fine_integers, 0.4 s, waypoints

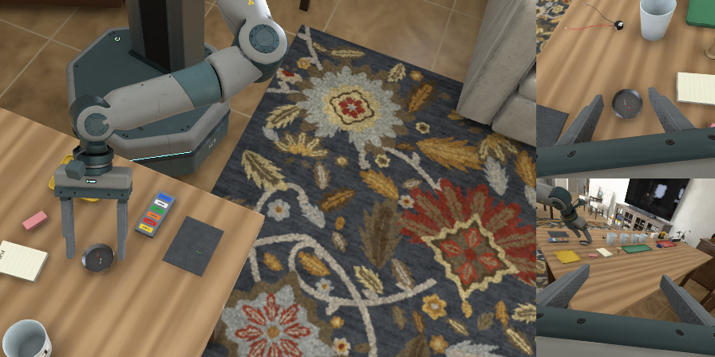R 645 -62 226, 56 78 -26, 83 -55 13, 128. L 747 513 40, 52 32 -79, 53 -85 1, 81. Camera 1008 937 1070, -48 -20 -85, -52 85 10
64518,-6210,22553,-18627,-11249,-15273,12800,74682,51349,4002,-27058,-7848,-9351,8143

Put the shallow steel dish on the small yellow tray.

64530,-6211,22554,-18618,-11245,-15288,12800,74645,51313,3471,-27046,-7741,-9334,8143
